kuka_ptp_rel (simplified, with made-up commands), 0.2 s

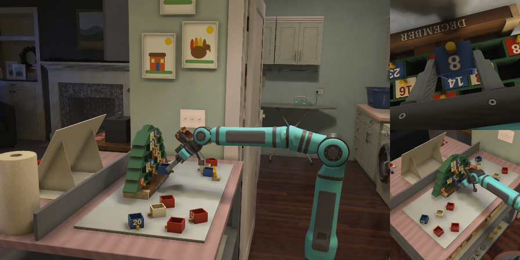R joints 2 -9 103 9 42 -13, 721 3 130, 70 8 -71, -12 99 0, 50. Base. Camera 71 1576 638, 31 -93 -19, -95 -32 2

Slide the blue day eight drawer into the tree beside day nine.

PTP_REL {A1 -0.76, A2 0.83, A3 -3.82, A4 -1.14, A5 2.86, A6 1.62}
GRIP(44.1)
